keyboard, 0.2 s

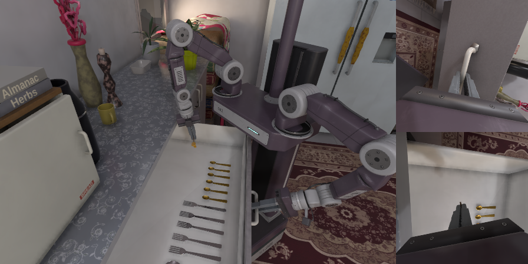R -19 680 941, 20 98 8, 98 -21 8, 2. L 232 743 549, -85 50 18, -49 -86 10, 13. Camera 819, 0 57 82, 100 -1 0

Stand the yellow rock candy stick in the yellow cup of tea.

R> a14 r28 s9 i1 q2 x2 L> x13
